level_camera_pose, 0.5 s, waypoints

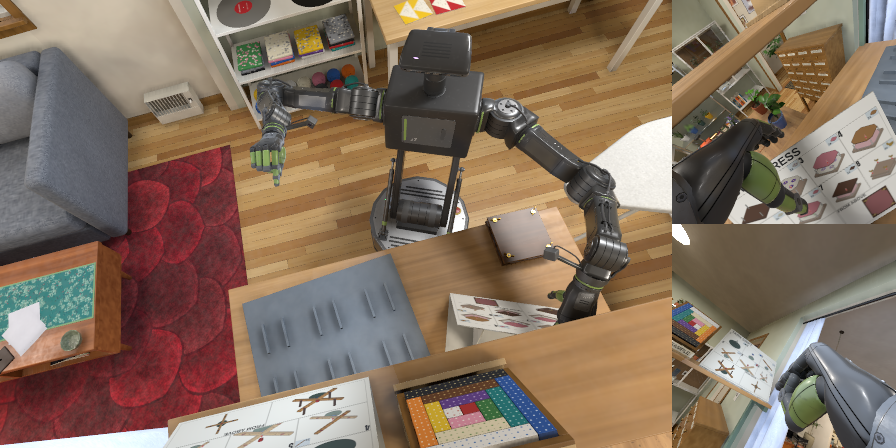R -267 846 499, 3 35 -94, -1 -94 -35, 0, tips 21 44 80, 17 48 125, 6 44 74, -10 40 67, -22 38 60. L 391 1067 189, -14 99 -1, 26 4 96, 96, tips 15 8 124, 21 -103 125, 4 -102 125, -12 -103 122, -28 -99 105. Base. Camera 2226, -12 91 40, 99 14 0
R433712375503535406499406465000t500500500i500500500m500500500r500500500l500500500 L598767297486599499526504596096t500500500i500500500m500500500r500500500l500500500 B500500500

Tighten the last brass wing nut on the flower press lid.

R434711375502535406500406465000t500500499i500499500 L602763320486599499526504596096t500503499i500497500m500496500r500496500l500494497
